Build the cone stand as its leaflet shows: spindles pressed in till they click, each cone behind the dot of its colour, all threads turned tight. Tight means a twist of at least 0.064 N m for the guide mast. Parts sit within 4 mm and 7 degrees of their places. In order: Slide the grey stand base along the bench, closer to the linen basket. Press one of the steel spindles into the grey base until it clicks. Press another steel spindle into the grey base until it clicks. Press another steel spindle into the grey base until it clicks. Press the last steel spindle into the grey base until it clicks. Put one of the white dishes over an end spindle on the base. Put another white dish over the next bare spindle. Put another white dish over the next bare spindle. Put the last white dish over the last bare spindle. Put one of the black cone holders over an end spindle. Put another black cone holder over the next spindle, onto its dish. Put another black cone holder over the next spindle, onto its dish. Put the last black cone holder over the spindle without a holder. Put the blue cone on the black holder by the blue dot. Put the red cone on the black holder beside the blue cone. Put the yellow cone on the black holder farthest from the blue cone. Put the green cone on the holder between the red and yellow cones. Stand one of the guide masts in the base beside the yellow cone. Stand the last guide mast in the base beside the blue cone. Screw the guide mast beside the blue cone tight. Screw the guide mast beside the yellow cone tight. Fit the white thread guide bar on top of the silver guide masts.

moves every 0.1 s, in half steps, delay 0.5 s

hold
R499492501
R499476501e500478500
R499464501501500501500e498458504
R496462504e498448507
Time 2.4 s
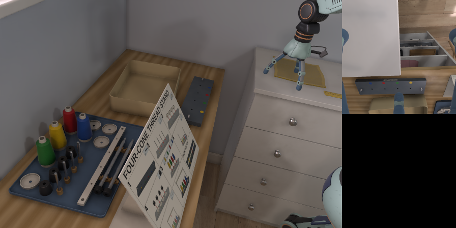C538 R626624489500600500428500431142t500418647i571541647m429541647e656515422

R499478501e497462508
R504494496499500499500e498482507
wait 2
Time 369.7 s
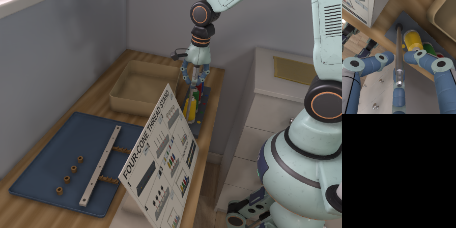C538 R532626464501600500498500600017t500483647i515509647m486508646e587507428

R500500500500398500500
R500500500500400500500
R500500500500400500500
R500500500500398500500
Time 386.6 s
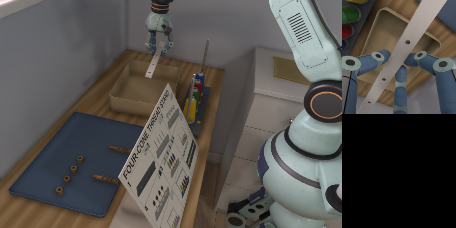C538 R499610492500600499401500516017t500478647i512509644m491509645e566525444

R594508521500508498500
R576528514500508498500i499495499m503491497
R544538508
R519538503
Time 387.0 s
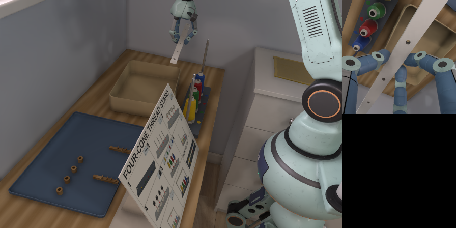C538 R521601501500600499402500519017t500478647i512509644m490509645e579516444

R506524501
R502508500
hold
hold
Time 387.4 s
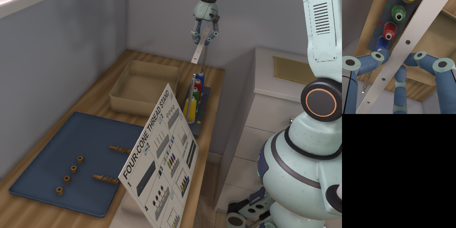C538 R539604505500600499403500524017t500477647i512509644m490509645e588511442

R498510500499502496500
R496522501497502494500
R496528501
R498526500
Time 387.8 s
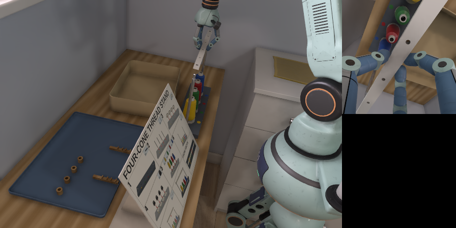C538 R541609506500600499403500524017t500477647i512509644m490509645e588511443

R500520500
R502516500
R500510500i500495499m502491497
hold
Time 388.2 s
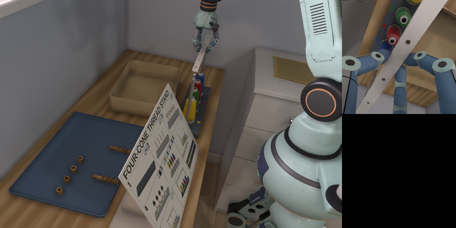C538 R540612506503600498403503525017t500477647i512509644m490509645e587512444

R500500500
hold
hold
R500504500
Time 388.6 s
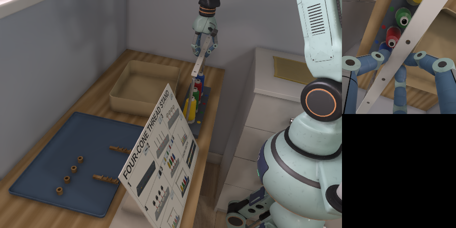C538 R540616506503600498403503525017t500477647i512509644m490509645e586514446

R500508500
R500510500
R500510500
R500512500
R500512500
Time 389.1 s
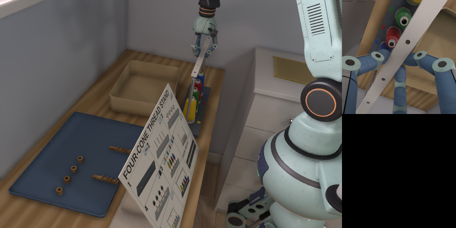C538 R540616506503600498403503525018t500477647i512508644m490508645e585514446

R500508500
hold
hold
R500502500t500506498i500497500m501496499
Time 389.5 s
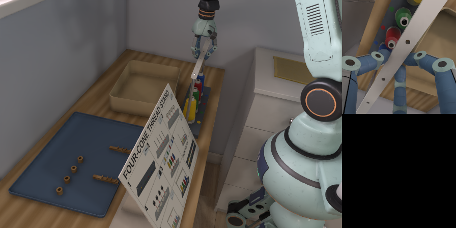C538 R540619506503600498403503525018t500477647i512508644m490508645e585514446

Rt500501500i500499500m500499500
Rt500498500i502501500m498501500
Rt500496500i504502500m496502500
Rt500491499i510505500m487506500
Rt500491499i513506502m483507501
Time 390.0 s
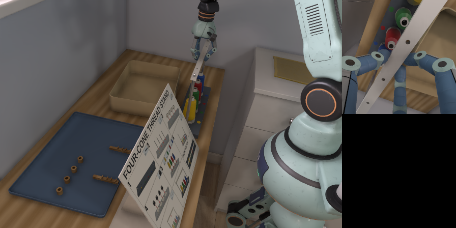C538 R540620506503600498403503525017t500477647i512508644m490508645e584515447

Rt500496499i510505502m487505501
Rm493502501
R500490500t500493500i511506501m490505501
R500468500t500489500i512506500m489506500
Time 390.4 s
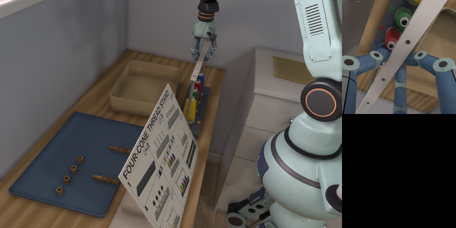C538 R540620506503600498403503525021t500475648i514510644m489510645e584515447

R503444495
R511420486i506503500m494503500
R525414471
R542426451
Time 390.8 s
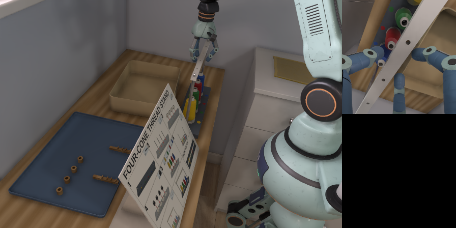C538 R540620506503600498403503525045t500468646i525515646m474515646e584515447

R546446444
R538466454
R525482471
R510494488
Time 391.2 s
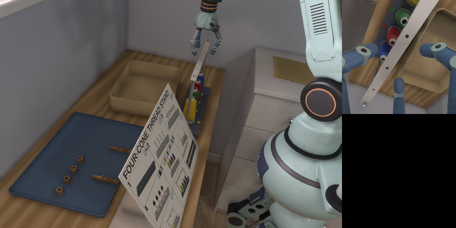C538 R541609504502600498403503525068t500457647i536521646m464521646e588511442

hold
hold
hold
hold
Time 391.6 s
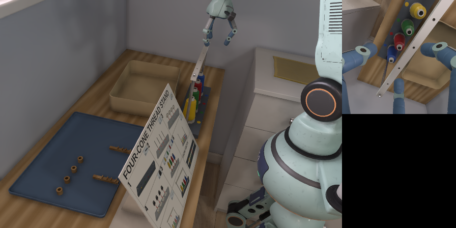C538 R550596494502600498403502525069t500457646i537521647m463521647e598504430

hold
hold
hold
hold
